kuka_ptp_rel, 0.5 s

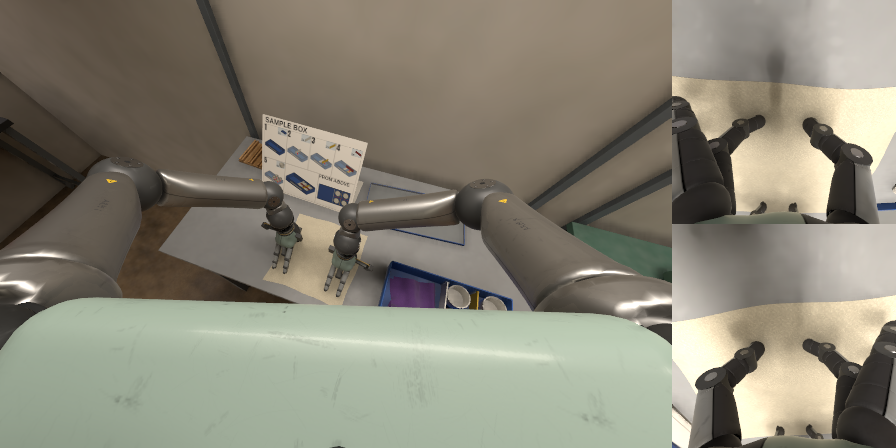R joints 61 12 -110 87 -61 -27 6, 377 -19 18, 1 1 -100, -92 39 0, 44, tips 0 -32 145, 23 103 129, 0 30 146, -23 102 129. L joints 68 30 -115 86 -51 -17 -57, 452 176 18, 1 -1 -100, 93 -37 1, 43, tips 0 31 145, 23 -101 130, 0 -29 146, -23 -102 129. Torso joints 917. Base. Camera 117 2 825, 47 1 -88, 3 -100 0

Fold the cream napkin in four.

R: PTP_REL {A1 0.10, A2 0.12, A3 0.08, A4 0.38, A5 -0.21, A6 -0.07, A7 0.25}
R: GRIP(33.2)
R: SET_thumb({thumb_x 0.0, thumb_y 6.3, thumb_z -0.3})
R: SET_middle({middle_x 0.0, middle_y -5.8, middle_z -0.4})
L: PTP_REL {A1 0.12, A2 0.12, A3 0.05, A4 0.25, A5 -0.14, A6 -0.03, A7 0.10}
L: GRIP(34.4)
L: SET_thumb({thumb_x 0.0, thumb_y -5.0, thumb_z -0.1})
L: SET_middle({middle_x 0.0, middle_y 4.1, middle_z 0.1})
